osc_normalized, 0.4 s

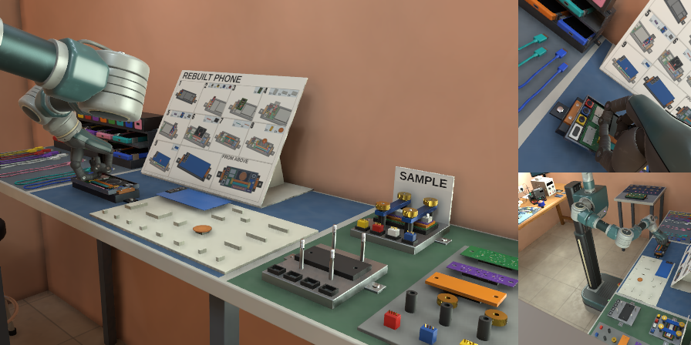R 514 153 21, 1 1 -100, 100 -3 0, 0, tips 18 40 105, 23 49 105, 7 44 68, -9 40 60, -21 41 55. Base. Camera -47 -876 332, 72 65 -25, 68 -74 1

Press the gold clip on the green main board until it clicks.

[0.007, 0.014, 0.080, 0.000, 0.000, 0.000, 1.00, 0.000, 0.000, 0.000, 0.000, 0.000, 0.000, 0.000, 0.000, -0.018, -0.006, 0.007, -0.012, -0.001, 0.005, -0.013, 0.000, 0.000, 0.000]
